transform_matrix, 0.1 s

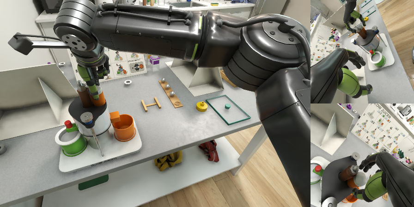R 474 182 1069, -2 2 -100, 94 35 -1, 51, tips 15 14 124, 23 79 125, 7 80 125, -10 40 62, -22 40 57. L 344 442 1128, 0 0 -100, -57 82 0, 50, tips 15 -14 125, 24 -80 125, 7 -80 125, -10 -40 66, -21 -40 59. Base. Head 0 41. Camera 106 4 1337, 75 0 -66, 0 -100 0
right matrix: -0.348 0.937 -0.018 0.474 0.937 0.348 0.015 0.182 0.021 -0.011 -1.000 1.069; gripper: 0.051; thumb: 0.015 0.014 0.124; index: 0.023 0.079 0.125; middle: 0.007 0.080 0.125; ring: -0.010 0.040 0.062; little: -0.022 0.040 0.057
left matrix: -0.822 -0.569 0.005 0.344 -0.569 0.822 0.003 0.442 -0.006 0.000 -1.000 1.128; gripper: 0.050; thumb: 0.015 -0.014 0.125; index: 0.024 -0.080 0.125; middle: 0.007 -0.080 0.125; ring: -0.010 -0.040 0.066; little: -0.021 -0.040 0.059
base: 0.000 0.000 0.000
head: 0.000 0.722

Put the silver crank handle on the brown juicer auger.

right matrix: -0.351 0.936 -0.018 0.472 0.936 0.352 0.015 0.181 0.021 -0.012 -1.000 1.089; gripper: 0.050; index: 0.023 0.080 0.125; ring: -0.010 0.040 0.064; little: -0.022 0.040 0.058
left matrix: -0.830 -0.558 -0.010 0.350 -0.558 0.830 0.007 0.454 0.004 0.011 -1.000 1.113
head: -0.002 0.723
